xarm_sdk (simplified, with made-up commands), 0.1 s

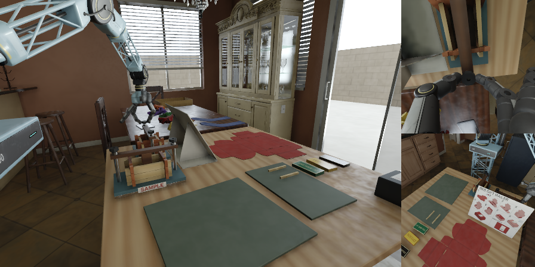R 559 650 180, 0 -1 -100, -98 19 0, 28, tips 0 -26 176, 30 123 158, 0 25 178, -30 122 159. Base. Camera 411 -574 439, 37 88 -29, 92 -40 -4
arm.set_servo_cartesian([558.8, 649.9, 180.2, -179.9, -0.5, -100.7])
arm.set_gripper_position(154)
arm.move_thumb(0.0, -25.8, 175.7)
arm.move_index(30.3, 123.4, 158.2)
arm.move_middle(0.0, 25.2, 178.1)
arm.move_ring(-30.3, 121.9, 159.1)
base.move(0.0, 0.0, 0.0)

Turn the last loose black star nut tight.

arm.set_servo_cartesian([558.9, 650.2, 180.9, -179.4, -0.4, -124.7])
arm.set_gripper_position(65)
arm.move_thumb(0.0, -15.2, 171.9)
arm.move_index(30.3, 114.4, 165.2)
arm.move_middle(0.0, 6.0, 171.3)
arm.move_ring(-30.3, 113.9, 165.1)
base.move(0.1, 0.0, 0.0)
